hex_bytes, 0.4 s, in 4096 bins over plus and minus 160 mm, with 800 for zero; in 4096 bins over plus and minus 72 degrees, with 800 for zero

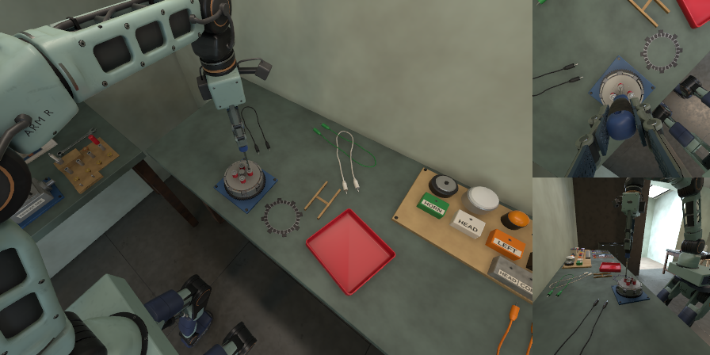R -106 440 411, 2 100 0, 26 -1 -97, 31. Base. Camera 689, -7 84 53, 100 9 0

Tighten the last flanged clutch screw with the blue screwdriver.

8037EF8027DD7F9D88D5E800800800
